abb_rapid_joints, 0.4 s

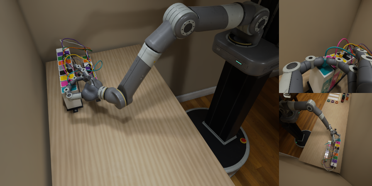R joints 3 74 -4 73 75 -75 79, 857 -278 147, 63 -78 -4, -76 -63 15, 5, tips 0 -17 157, 30 95 176, 0 11 159, -30 95 176. Torso joints 835. Base. Camera 929 532 813, -35 -62 -70, -87 50 0
MoveAbsJ [3.3,74.3,-3.8,73.3,74.8,-75.1,78.9], vmax, fine, tool0;
g_MoveTo 4.6;
Set_thumb [0.0,-16.6,156.7];
Set_index [30.3,94.6,176.3];
Set_middle [0.0,11.3,159.1];
Set_ring [-30.3,94.6,176.0];
Set_torso [834.6];
Set_base [0.0,0.0,0.0];

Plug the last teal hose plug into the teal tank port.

MoveAbsJ [3.5,77.5,-3.8,70.6,74.9,-74.8,79.1], vmax, fine, tool0;
g_MoveTo 0.0;
Set_thumb [0.0,3.9,143.5];
Set_index [30.3,94.7,176.3];
Set_middle [0.0,-21.8,134.6];
Set_ring [-30.3,94.7,175.9];
Set_torso [833.5];
Set_base [0.1,0.0,0.0];
